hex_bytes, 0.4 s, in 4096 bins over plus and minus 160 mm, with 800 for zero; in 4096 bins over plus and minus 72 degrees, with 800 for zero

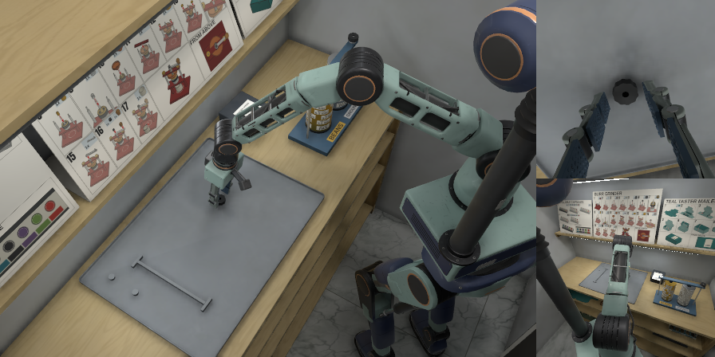R -138 1209 828, -15 98 9, -53 0 -85, 45. Base. Camera 1252, 0 81 59, 100 0 0

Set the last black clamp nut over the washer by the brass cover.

81D80587D809800837AC7800800800
